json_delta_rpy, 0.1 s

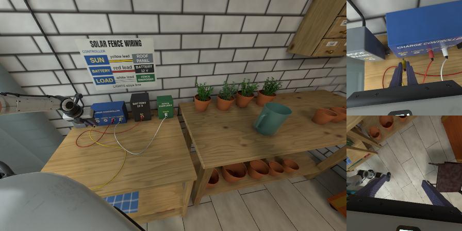R 340 -489 1122, 0 0 -100, 0 -100 0, 128. L 371 755 856, 36 29 -89, 64 -77 0, 13. Base. Head 30 38. Camera 145 43 1354, 69 39 -61, 50 -87 0

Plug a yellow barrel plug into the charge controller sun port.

{"left": {"position": {"x": 4.4, "y": 2.3, "z": 0.1}, "grip": 0.00}}
